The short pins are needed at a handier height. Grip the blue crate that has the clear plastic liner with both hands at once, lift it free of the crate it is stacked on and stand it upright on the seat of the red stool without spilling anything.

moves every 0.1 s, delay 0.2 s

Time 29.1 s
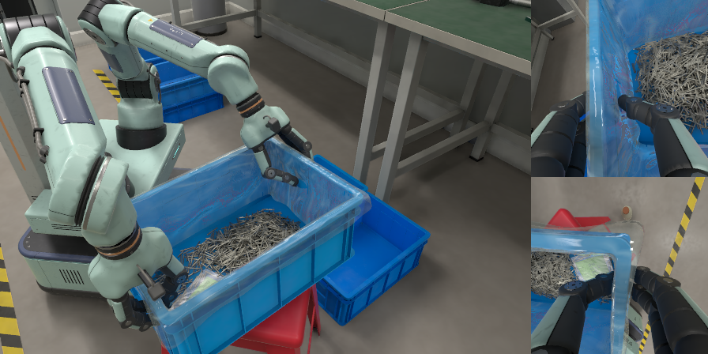C539 R455645346508599512422514439001t500490677i515512679m485513680e405564415 L515648434552580471424528442002t500508676i515479678m485488678e402580498

R499504502 L498503503
R499500503 L499499503
R499500503
hold
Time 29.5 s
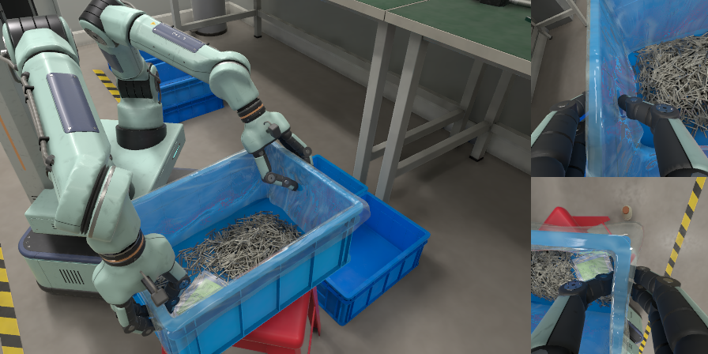C539 R455648346508599512422513439000t500490677i515513679m485513679e406564414 L515652434551581471423528442002t500508676i515478678m485488678e403580498

hold
hold
hold
hold
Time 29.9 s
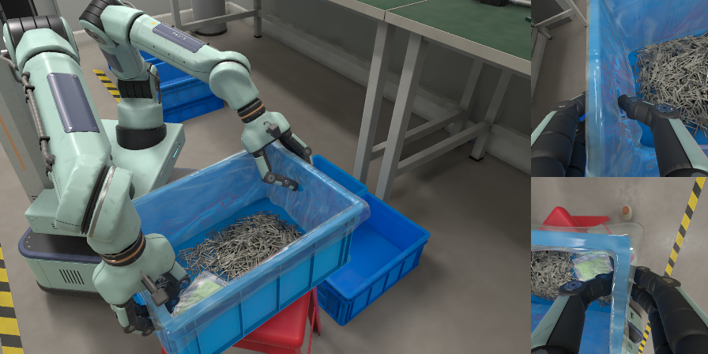C539 R455648346508599512422513439000t500490677i515512679m485513679e407564414 L515652434551581471423528442002t500508676i515478678m485488678e403580498

hold
hold
hold
hold
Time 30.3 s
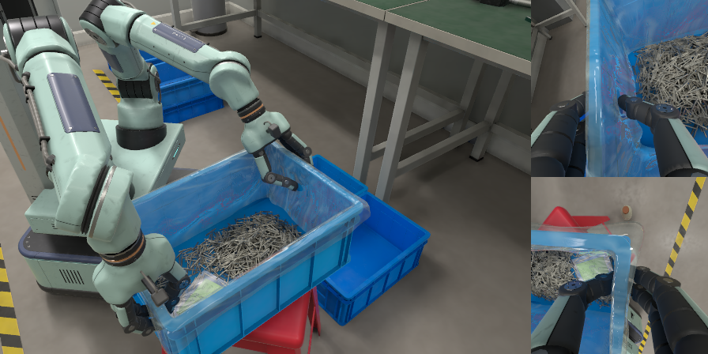C539 R455648346508599512422513439000t500490677i515512679m485513679e406564414 L515652434551581471423528442002t500508676i515478678m485488678e403580498

hold
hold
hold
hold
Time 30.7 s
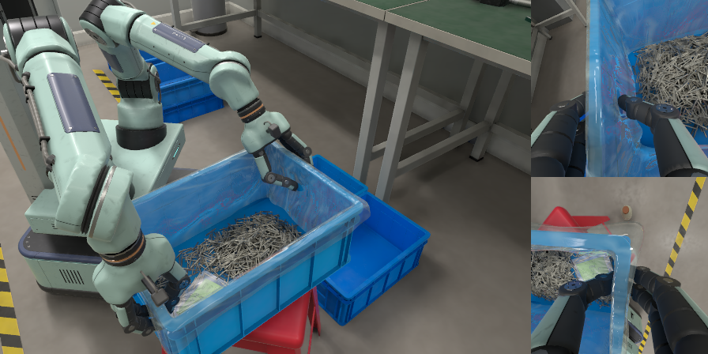C539 R455648346508599512422513439000t500490677i515513679m485513679e406564414 L515652434551581471423528442002t500508676i515478678m485488678e403580498

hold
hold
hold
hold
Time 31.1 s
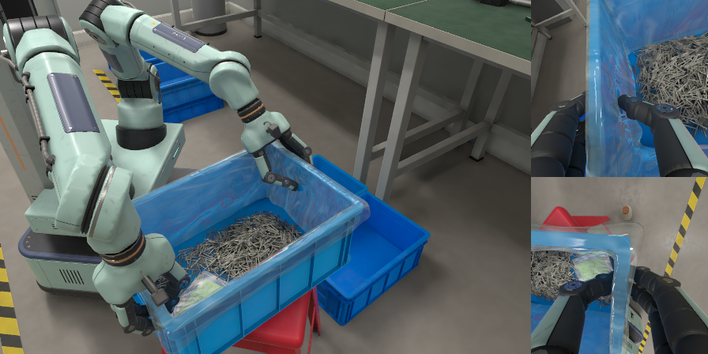C539 R455648346508599512422513439000t500490677i515513679m485513679e406564414 L515652434551581471423528442002t500508676i515478678m485488678e403580498

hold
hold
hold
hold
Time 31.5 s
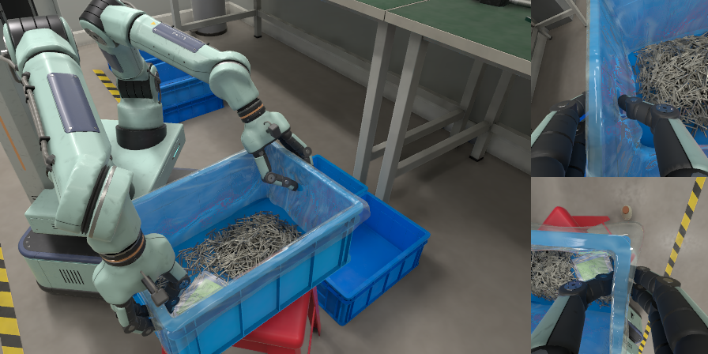C539 R455648346508599512422513439000t500490677i515513679m485513679e406564414 L515652434551581471423528442002t500508676i515478678m485488678e403580498

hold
R499505503t500525486i500479490m500479490 L501503502t500478487i500520492m500517491
Rt500498497i500503498m500503498 Lt500504498i500500498m500494499
Rt500474501i500529500m500529500 Lt500531502i500478500m500470501
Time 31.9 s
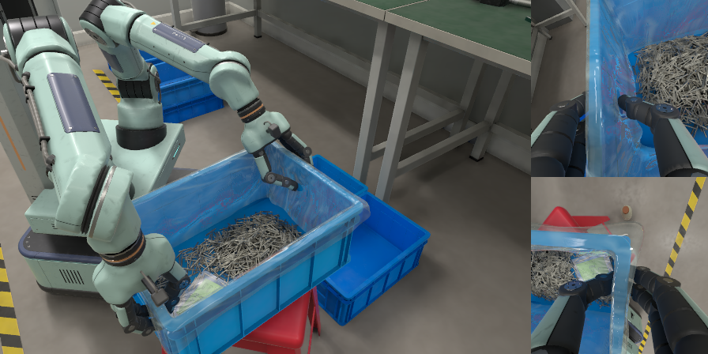C539 R455648346508599512422513439000t500490677i515512679m485513679e406564414 L515652434551581471423528442002t500508676i515478678m485488678e403580498

Rt500458500i500538500m500538500 Lt500539502i500472500m500462501
Rt500458501i500537500m500537500 L499502502t500539502i500467500m500463501
Rt500475499i500522499m500522499 Lt500525499i500482499m500479499
hold
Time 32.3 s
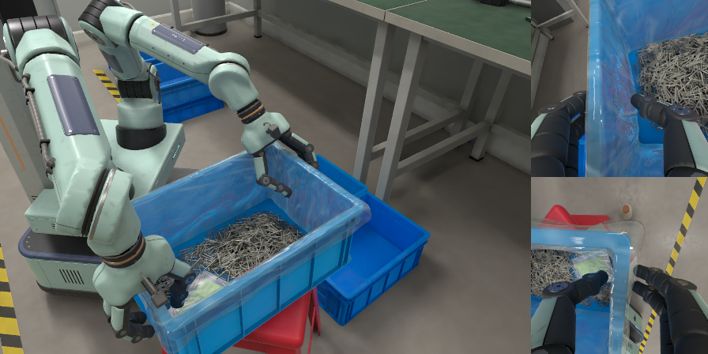C539 R455649347508599512422514439055t500461678i515539679m485539679e407564414 L515652434552580472424529442055t500537677i515459679m485461679e403581497

R500500501i500503500m500503500 Li500499500
hold
hold
R500497500 L500497500
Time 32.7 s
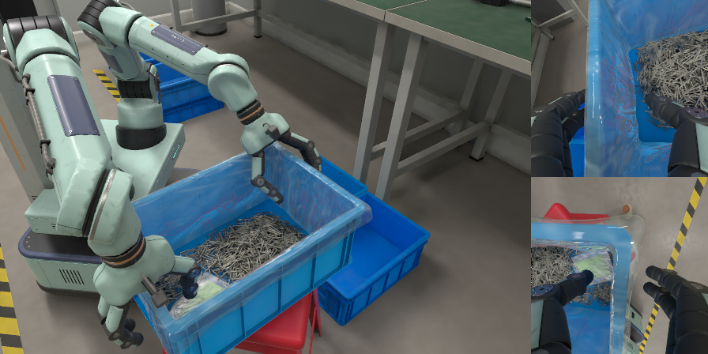C539 R455649347508599513422514439086t500445676i515553678m485553678e407564414 L515652434553580472424530442086t500555676i515446678m485447678e402581497

R500493500 L500493500
R500487501499500499500 L500486501
R499481501 L499479501
R497474502498500498500 L498471501
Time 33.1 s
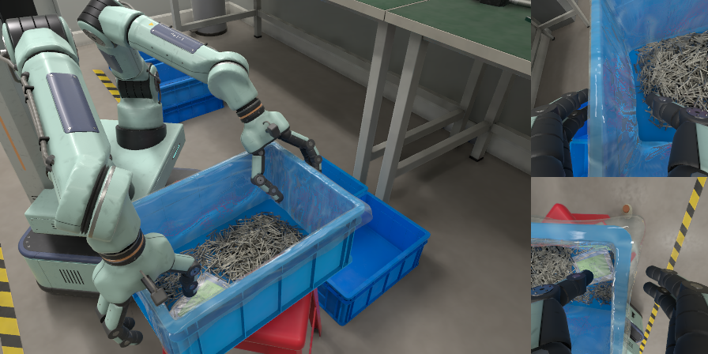C539 R455647347508599513422514439086t500445676i515553678m485553678e406564414 L515651434553580472424530442086t500555676i515446678m485447678e402580497

R497468504496500497500 L496465503
R495466506495500496500 L495463505
R493470508495500496500 L493467506
R492475509495500496500 L492472506
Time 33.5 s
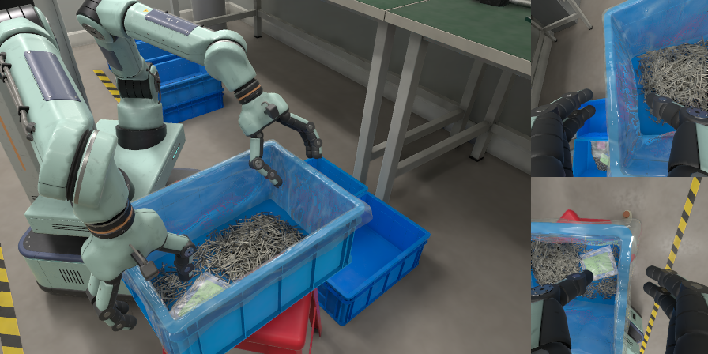C539 R454636348511599508422514439086t500445676i515553678m485553678e398562416 L514638436553580472424530442086t500555676i515446678m485447678e401578500

R491477510495500496500 L491473509e491493507
R490478511494500496500 L490476511
R489480513494500495500 L489478511
R488481515494500495500 L488479513
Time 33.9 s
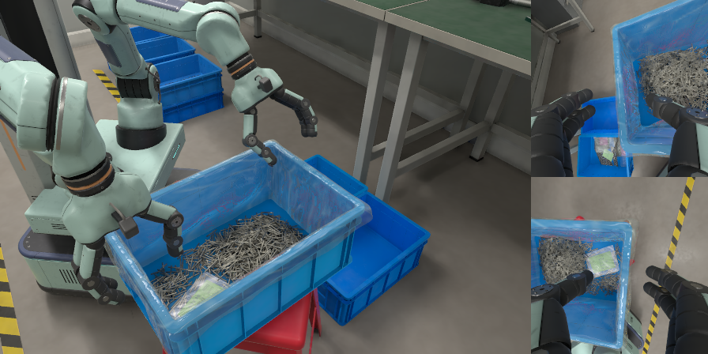C539 R451625352517598500423514438086t500445676i515553678m485553678e376561412 L511626439553580472424530442086t500555676i515446678m485447678e399574504

R486484515494500495500 L486482513
R488487514495499496500 L487487512
R491491511496499497500 L490491509
R496496506 L496495506
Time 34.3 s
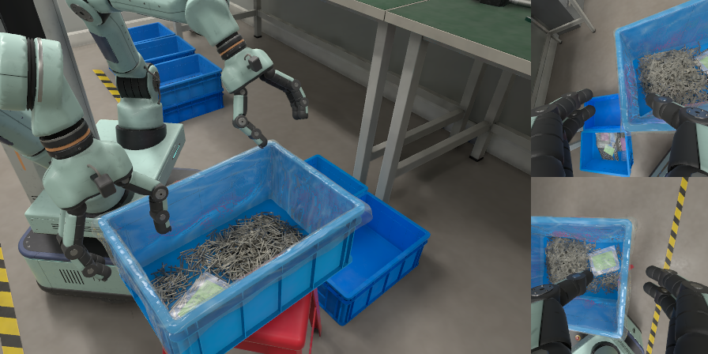C539 R446618357525596491424514437086t500445676i515553678m485553678e355566408 L505618444553580472424530442086t500555676i515446678m485447678e393570509

hold
R500500500
hold
hold
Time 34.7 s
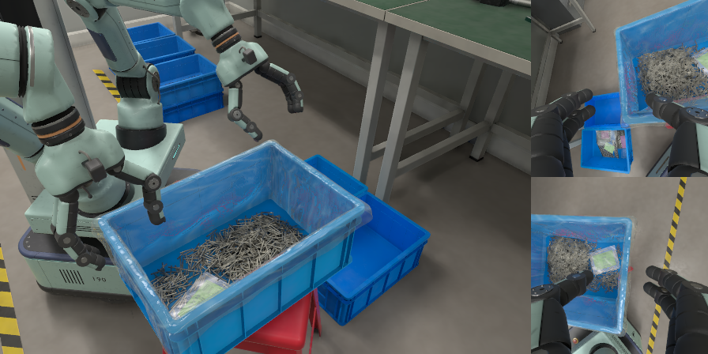C539 R444616359527596489425513436086t500445676i515553678m485553678e349568408 L503616446553580472424530442086t500555676i515446678m485447678e391568511

hold
hold
hold
hold
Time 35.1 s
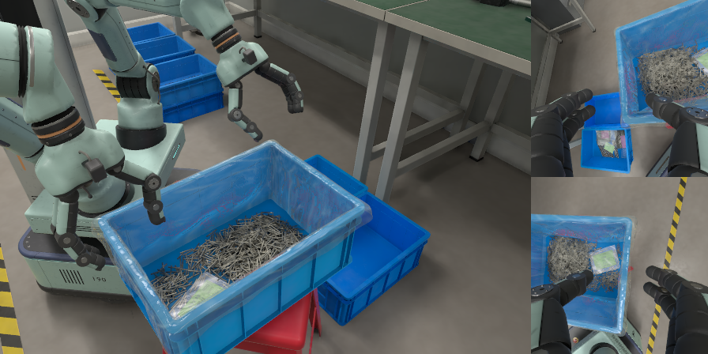C539 R444616359527596489425513436086t500445676i515553678m485553678e349568408 L503616446553580472424530442086t500555676i515446678m485447678e391568511

hold
hold
hold
hold
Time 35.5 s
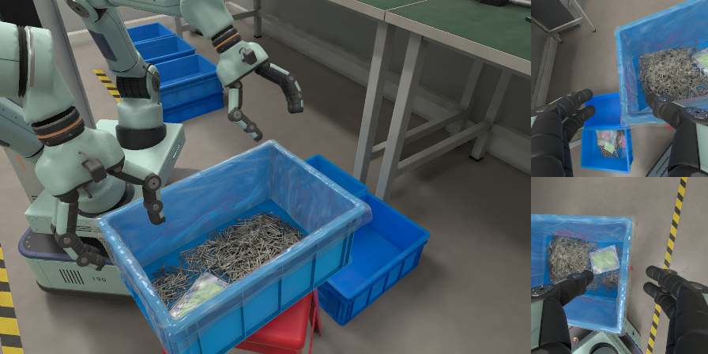C539 R444616359527596489425513436086t500445676i515553678m485553678e349568408 L503616446553580472424530442086t500555676i515446678m485447678e391568511

hold
hold
hold
hold
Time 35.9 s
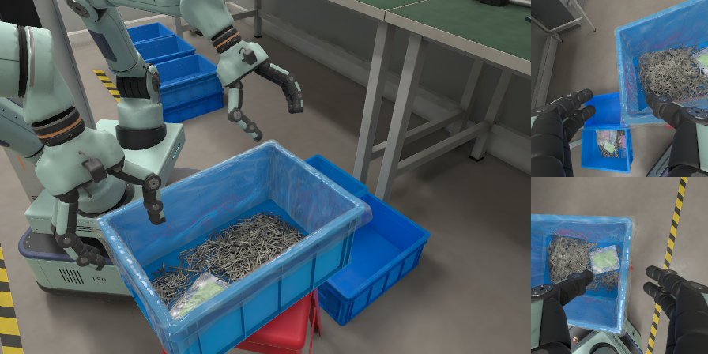C539 R444616359527596489425513436086t500445676i515553678m485553678e349568408 L503616446553580472424530442086t500555676i515446678m485447678e391568511

hold
hold
hold
hold
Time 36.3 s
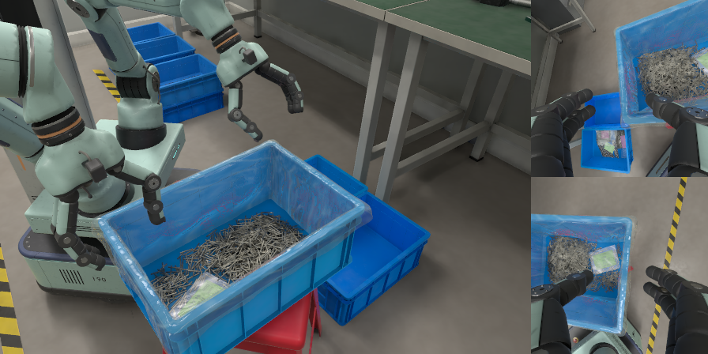C539 R444616359527596489425513436086t500445676i515553678m485553678e349568408 L503616446553580472424530442086t500555676i515446678m485447678e391568511

hold
hold
hold
hold
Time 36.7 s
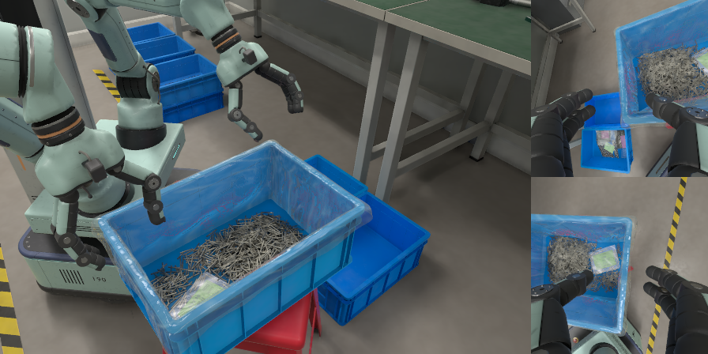C539 R444616359527596489425513436086t500445676i515553678m485553678e349568408 L503616446553580472424530442086t500555676i515446678m485447678e391568511

hold
hold
hold
hold
